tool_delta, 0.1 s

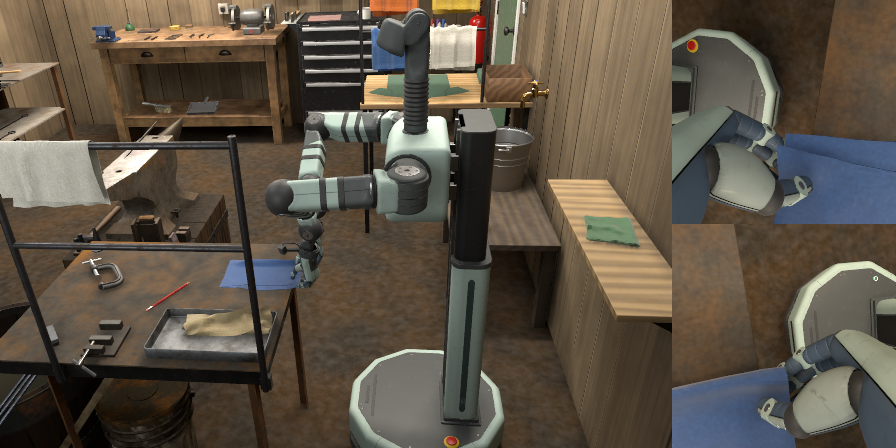R -158 991 1576, -66 68 -31, 62 73 28, 9, tips 13 29 104, 17 50 105, 4 53 105, -10 50 102. L -167 990 1482, -58 68 44, -54 -73 42, 11, tips 13 -27 104, 17 -51 106, 3 -52 105, -11 -50 102. Base. Camera 1724, -2 47 88, 100 4 0

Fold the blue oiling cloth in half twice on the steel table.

R501502500499500500495t500502501i500497500m500495501r500495500 L500498500501500500491t500496500i500506500m500506500r500504500 B500500500
